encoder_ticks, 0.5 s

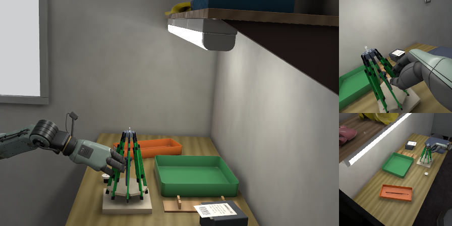R joints -32 23 90 39 -62 23, 561 506 155, -31 74 -60, 91 42 6, 4, tips 20 43 149, 30 66 150, 8 66 150, -14 51 68. Torso joints 574. Base. Camera 1746 111 634, -88 42 -23, 42 91 6
1688,2312,3072,2497,1341,2305,4,20,43,149,30,66,150,8,66,150,-14,51,68,574,0,0,2048

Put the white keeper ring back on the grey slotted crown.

1706,2311,3080,2506,1325,2299,21,19,37,149,30,74,150,8,75,150,-13,50,75,574,0,0,2048
